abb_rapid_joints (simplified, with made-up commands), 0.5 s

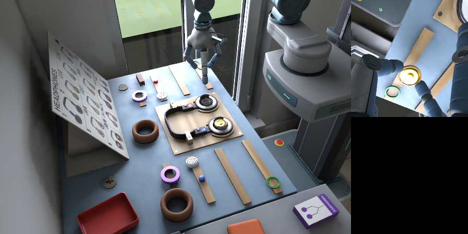R joints 93 -82 17 131 0 33 5, 338 -223 56, 0 0 -100, 96 -28 0, 35, tips 0 -27 157, 107 0 151, 0 27 157, -105 0 153. Torso joints 553. Camera 716 716 768, -19 -69 -70, -95 31 -5
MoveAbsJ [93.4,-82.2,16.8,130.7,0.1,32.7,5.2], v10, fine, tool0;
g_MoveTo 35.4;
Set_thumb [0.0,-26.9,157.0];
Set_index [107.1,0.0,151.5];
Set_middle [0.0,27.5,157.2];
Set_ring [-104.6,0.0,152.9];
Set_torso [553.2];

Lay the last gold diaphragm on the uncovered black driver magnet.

MoveAbsJ [80.3,-90.7,13.6,131.5,0.0,35.1,26.9], v300, fine, tool0;
g_MoveTo 20.5;
Set_thumb [0.0,-21.4,155.1];
Set_index [101.0,0.0,154.0];
Set_middle [0.0,18.6,154.0];
Set_ring [-99.4,0.0,155.1];
